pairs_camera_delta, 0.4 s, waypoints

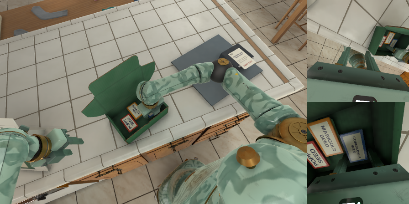R -6 52 762, 5 42 90, 79 -57 23, 59. L -275 156 547, 25 25 94, 73 -69 -1, 45. Base. Camera 1648, -5 -42 -91

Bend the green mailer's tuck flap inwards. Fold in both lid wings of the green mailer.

R: position x=+0 y=-3 z=-7 rotation rx=+0.2 ry=-0.2 rz=+0.4 | L: position x=+0 y=-2 z=-6 | base forward=+0 left=+0 turn_left=+0.0
